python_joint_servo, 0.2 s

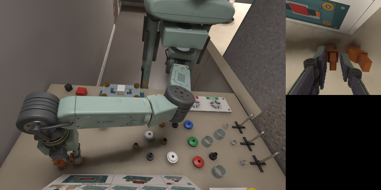R joints 9 103 81 66 82 103 91, 678 -425 59, 0 0 -100, 21 -98 0, 23. Torso joints 577. Base. Camera 862 -238 571, -68 8 -73, 2 100 9
arm.servo_j([0.165, 1.791, 1.420, 1.147, 1.426, 1.795, 1.585])
arm.gripper.move(0.023)
torso.move(0.577)
base.move(0.000, 0.000, 0.000)

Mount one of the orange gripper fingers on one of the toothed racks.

arm.servo_j([0.163, 1.791, 1.419, 1.150, 1.425, 1.795, 1.588])
arm.gripper.move(0.007)
